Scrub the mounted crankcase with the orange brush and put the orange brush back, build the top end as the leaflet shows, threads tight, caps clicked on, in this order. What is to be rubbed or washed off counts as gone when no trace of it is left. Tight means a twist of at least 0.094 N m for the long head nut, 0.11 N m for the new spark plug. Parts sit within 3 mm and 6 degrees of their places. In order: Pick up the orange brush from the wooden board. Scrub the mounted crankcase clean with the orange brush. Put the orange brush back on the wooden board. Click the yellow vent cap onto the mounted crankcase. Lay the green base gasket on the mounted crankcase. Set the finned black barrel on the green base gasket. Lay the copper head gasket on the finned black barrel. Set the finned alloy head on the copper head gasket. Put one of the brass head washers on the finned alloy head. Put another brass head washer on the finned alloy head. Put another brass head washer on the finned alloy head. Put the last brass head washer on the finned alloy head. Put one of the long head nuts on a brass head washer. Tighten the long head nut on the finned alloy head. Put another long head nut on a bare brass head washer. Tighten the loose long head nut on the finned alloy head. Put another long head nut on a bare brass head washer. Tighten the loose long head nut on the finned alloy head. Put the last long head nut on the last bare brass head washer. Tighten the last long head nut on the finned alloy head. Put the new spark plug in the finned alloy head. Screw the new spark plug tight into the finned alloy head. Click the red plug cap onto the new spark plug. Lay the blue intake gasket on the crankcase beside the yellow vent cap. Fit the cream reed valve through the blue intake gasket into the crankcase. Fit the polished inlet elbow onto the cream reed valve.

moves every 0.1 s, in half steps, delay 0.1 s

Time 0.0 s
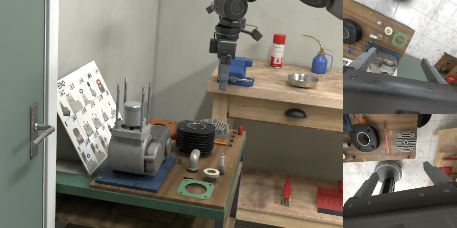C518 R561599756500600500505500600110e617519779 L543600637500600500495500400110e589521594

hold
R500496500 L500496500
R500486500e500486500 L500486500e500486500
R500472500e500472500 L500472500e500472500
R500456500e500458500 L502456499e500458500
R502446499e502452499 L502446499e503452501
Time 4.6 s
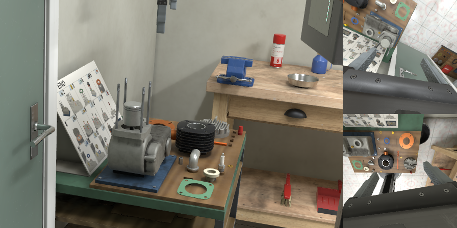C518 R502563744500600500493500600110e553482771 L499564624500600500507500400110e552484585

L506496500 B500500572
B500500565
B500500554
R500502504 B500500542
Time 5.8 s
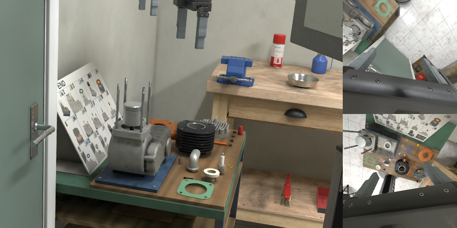C518 R486563704500600500467500594110e530482747 L515563587500600500534500406110e574484565

hold
hold
hold
hold
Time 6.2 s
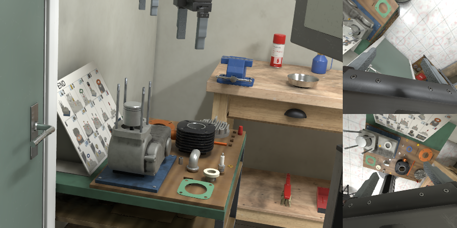C518 R486563704500600500467500594110e530482747 L516563587500600500534500406110e574484565

R508510504502492499460
R520526508503482501460
R539550518504464500460
R552570525506450500500
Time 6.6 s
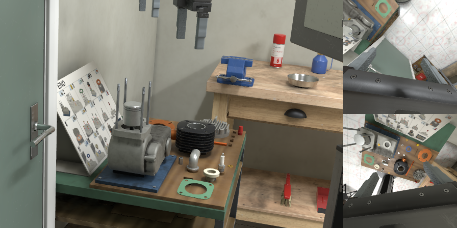C518 R488565704500600501462499592110e530483748 L515563587500600500534500406110e573484565

R563586532508440499500
R566592533508436499460e498532535
R570594534508432499460e497534533
R568592532509434501460e491554533
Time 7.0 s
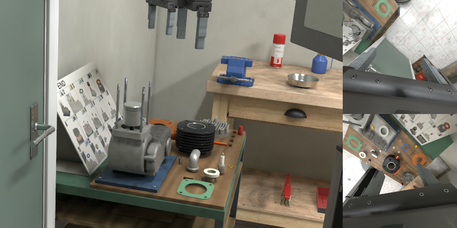C518 R500583711498600506427494568070e529491756 L515563587500600500534500406110e574484565

R570594532509434501460e486564531
R568594532509434501473e486566525
R568594532508432499500e485574523
R568594532508434499500e485578518
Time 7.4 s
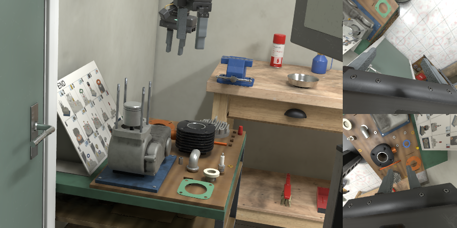C518 R512598716494599510406491534026e527500760 L515563587500600500534500406110e574484565

R565592531509434501500
R568592532509434501500
R567592530509434501500e490596508
R567592530509434501500
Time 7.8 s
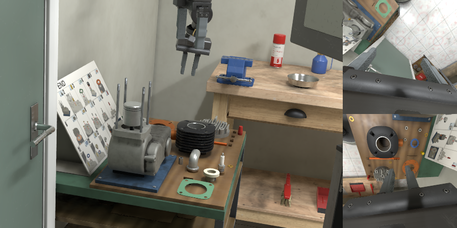C518 R524617722489599513401490489026e524515763 L515563587500600500534500406110e573484565

R567594530509434501500
R568594532509434501500e510606515
R567592530509434501500e526614531
R566590529509434501500e547620553
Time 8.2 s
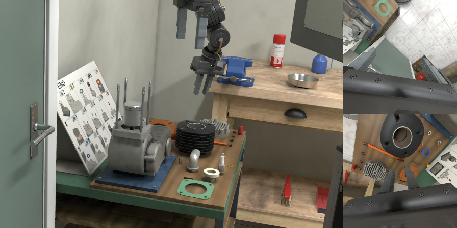C518 R539638729482598512419493442026e525540766 L515563587500600500534500406110e574484565

R564588527506438500500
R559582525506442500500e583586578
R548578520507446502500e590568582
R535578515507448502500e589552573
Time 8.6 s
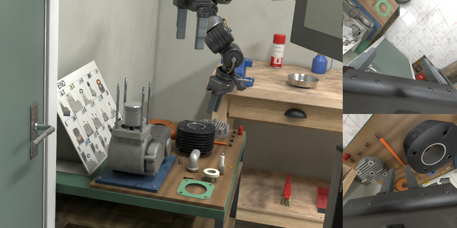C518 R550653734479597510445496417026e535555776 L515563587500600500534500406110e574484565

R521576509505454502500e575534557
R508564505503466501500
R498550501501482502500
R494532496
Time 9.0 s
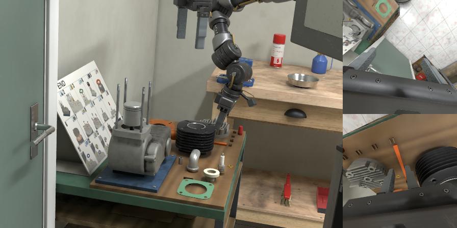C518 R555668737475597508474501403026e549565786 L516563587500600500534500406110e573484565

R496520495498498501500
R499510496
hold
R499500498498500501500
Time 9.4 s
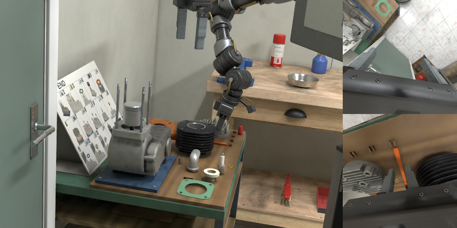C518 R555672736475597507476501403026e550566785 L515563587500600500534500406110e573484565

hold
hold
hold
R502514499
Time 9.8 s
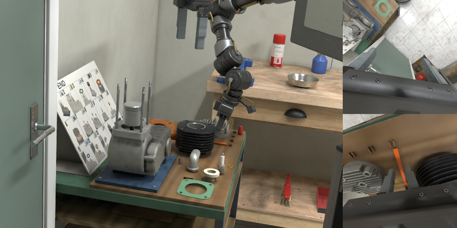C518 R555672736475597506476500403026e550566786 L515563587500600500534500406110e573484565

R504530499
R504540499500498500500
R501536497
R502528499
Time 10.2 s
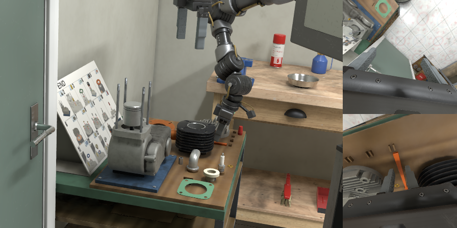C518 R555679736475597506476500403026e550570784 L515563587500600500534500406110e573484565

R502516499
R502508499
hold
hold
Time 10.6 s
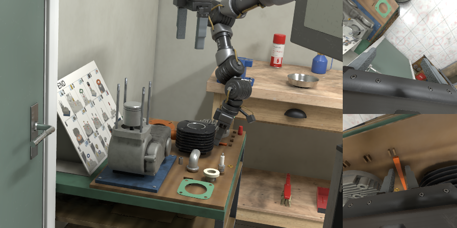C518 R555681736475597506477500403026e551572783 L515563587500600500534500406110e573484565

R500500500500500500474
hold
hold
hold
hold
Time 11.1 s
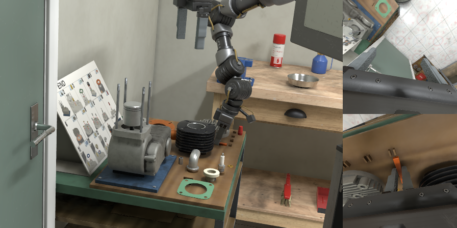C518 R555681736475597506477500403011e551572783 L515563587500600500534500406110e573484565

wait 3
R499486498 L498508505496508506460
R499468498498500501500 L492518512490516512460
R499440496487498505500 L484534521482532526460
R499420492474498512500 L477544530477544534460
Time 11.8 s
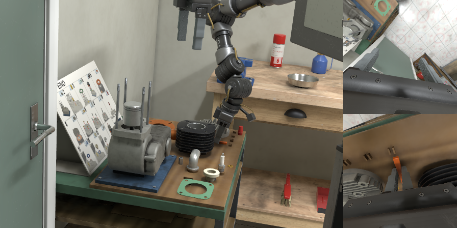C518 R555677736475597505477499403011e552568786 L514565588495600496527497404083e573485564

R498408484460496519500 L475548535474550538460
R493406477452494525500 L476544539474550538469
R484412463445494531500 L475546537472550540500e489510515
R477416432436494535500 L472552540471554543500e483516523
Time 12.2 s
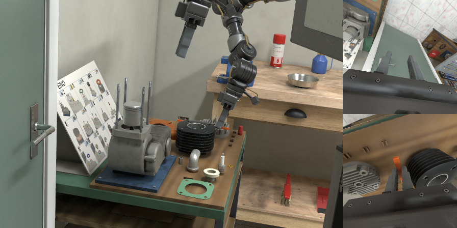C518 R555660732464591480481472406011e564558799 L510574595468593485497483401031e572487566

R474426401433492538500 L469556544470558545500
R473432382429492537500 L469556548468560546500e468552518
R475434377429492537500 L470556550466560547500e466572506
R479434375429492537500 L471556554466560547500
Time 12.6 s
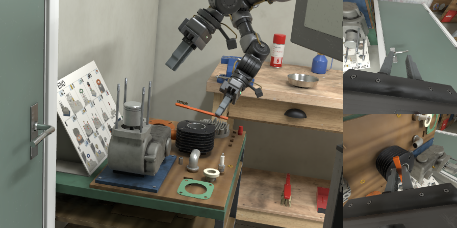C518 R550647713448563443496431427011e567566797 L504585604436576486470459414031e566495569

R484436382434492535500 L477552551468558546500
R485444397441494531500 L483542545472552540500e485576476
R489450412448494526500 L489536538477544534500e494570462
R490458423455496523500 L495530532480538531500e498556467
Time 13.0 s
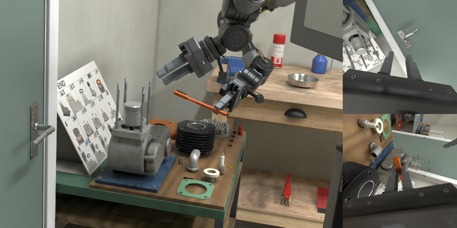C518 R547636694442527423515410458011e566579790 L500593613417556498458436436031e563507568

R493464434460496519500 L500524528483534528500e496532491
R493468443466496517500 L505518526484530525500e494524502
R494468451468496516500e513548461 L508514527484530521500e495544493
R494468451468496516500e519548461 L511516528484530521500e504586464
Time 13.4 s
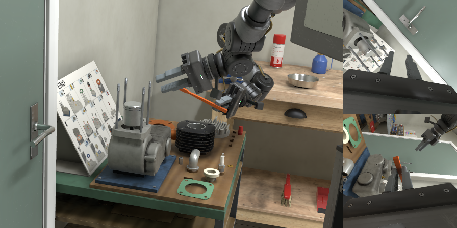C518 R545628680444494418529405487011e567593778 L500599619409539514459420456031e562517565

R494468445466496517500e521552454 L514514527484532525500e513616448
R495466440466496517500e520556445 L520512525483534528500e517622455
R492466439464496518500e527558441 L522510526481536530500e518606468
R494470449468496516500e533552445 L535510536477542536500e524598472
